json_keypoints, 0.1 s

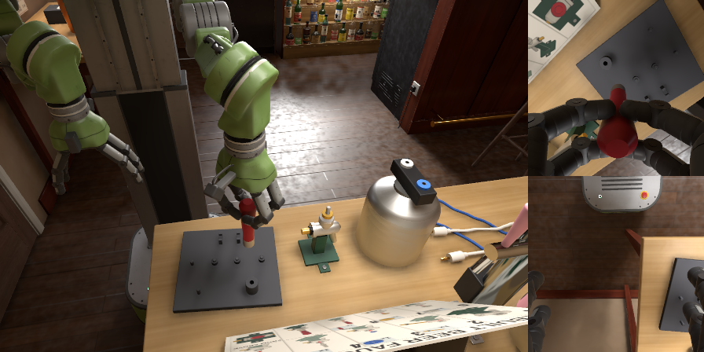R 342 -40 197, 0 0 -100, 0 100 0, 126, tips 18 -74 147, 18 74 147, -18 74 147, -18 -74 147. L 506 238 206, 0 1 -100, -70 -71 -1, 2, tips 19 10 130, 18 -8 131, -18 -7 131, -18 9 131. Base. Camera 888 188 644, -73 15 -67, 20 98 0
{"right": {"points": [342.7, -39.9, 316.9, 342.4, -112.9, 196.9, 342.4, 33.2, 196.9], "thumb": [18.4, -73.8, 146.7], "index": [18.4, 73.6, 146.7], "middle": [-18.4, 73.6, 146.7], "ring": [-18.4, -73.6, 146.7]}, "left": {"points": [506.2, 237.6, 325.7, 498.6, 230.4, 205.7, 514.3, 246.3, 205.8], "thumb": [18.7, 10.1, 130.0], "index": [18.4, -8.3, 130.6], "middle": [-18.4, -7.1, 130.7], "ring": [-18.4, 9.3, 130.9]}, "base": [0.0, 0.0, 0.000]}

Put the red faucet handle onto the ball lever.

{"right": {"points": [343.0, -40.0, 316.8, 342.7, -113.2, 196.9, 342.7, 32.9, 196.7]}, "left": {"points": [497.4, 284.2, 348.0, 493.4, 276.1, 227.9, 499.5, 295.2, 228.1], "thumb": [18.6, 4.9, 127.0], "index": [18.4, 1.4, 125.3], "middle": [-18.4, 2.6, 125.2], "ring": [-18.4, -1.6, 125.4]}, "base": [-0.1, 0.0, 0.000]}
